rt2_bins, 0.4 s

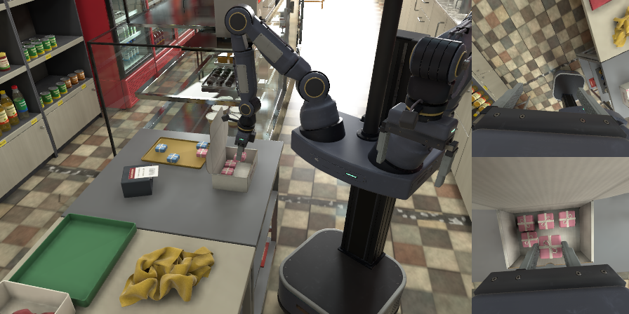R 220 -415 807, 10 -16 -98, -85 -53 0, 45. L 463 324 1209, 0 0 -100, 0 -100 0, 110. Base. Camera 1152 550 1661, -57 -61 -54, -71 70 -3

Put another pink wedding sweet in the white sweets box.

0 129 128 87 128 128 127 156 128 128 128 128 128 128 0 128 128 128
